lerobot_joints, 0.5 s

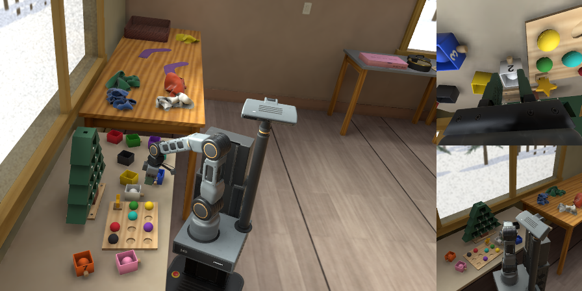R joints 105 -7 129 10 48 -43, 0 -330 113, 9 -19 -98, 92 39 0, 30. Torso joints 393. Base. Camera 1379 351 1261, -83 -22 -51, -32 94 13
{"j1.pos": 104.5, "j2.pos": -6.8, "j3.pos": 129.0, "j4.pos": 10.1, "j5.pos": 48.5, "j6.pos": -43.4, "grip.pos": 32, "t1.pos": 392.6, "forward.pos": 0.0, "left.pos": 0.0, "turn_left.pos": 0.0}

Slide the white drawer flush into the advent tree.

{"j1.pos": 104.3, "j2.pos": -4.9, "j3.pos": 130.1, "j4.pos": 10.6, "j5.pos": 45.6, "j6.pos": -43.9, "grip.pos": 29, "t1.pos": 392.6, "forward.pos": 0.1, "left.pos": 0.0, "turn_left.pos": 0.0}
